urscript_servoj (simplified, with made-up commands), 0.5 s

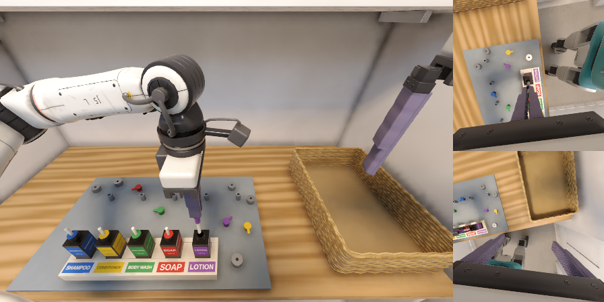R joints 140 36 -111 96 -50 97 -125, 405 -173 393, 0 0 -100, 0 -100 0, 128. L joints 97 47 -79 126 -76 101 11, 339 167 238, 0 1 -100, -94 -34 0, 5. Torso joints 399. Base. Head 20 37. Camera 152 30 562, 75 27 -60, 34 -94 0
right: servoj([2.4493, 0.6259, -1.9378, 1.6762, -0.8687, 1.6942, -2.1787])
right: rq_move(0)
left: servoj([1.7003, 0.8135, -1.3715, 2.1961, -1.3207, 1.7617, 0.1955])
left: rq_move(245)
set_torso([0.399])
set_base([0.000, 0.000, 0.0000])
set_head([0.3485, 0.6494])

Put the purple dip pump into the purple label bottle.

left: servoj([1.6139, 0.8336, -1.4208, 2.2306, -1.4344, 1.6958, 0.1885])
left: rq_move(254)
set_base([0.000, 0.000, 0.0002])
